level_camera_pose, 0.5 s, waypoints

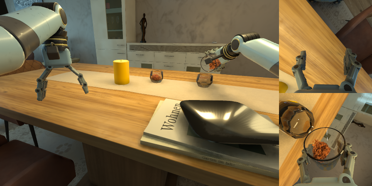R 383 113 730, 0 44 90, -42 -81 40, 79. L -239 170 405, 4 99 -10, -92 0 -39, 104. Camera 232, 0 37 93, 100 0 0
R596528433500544590458419540079 L440542351504599490408500461104

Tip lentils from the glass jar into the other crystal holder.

R595528432502541591454420538047
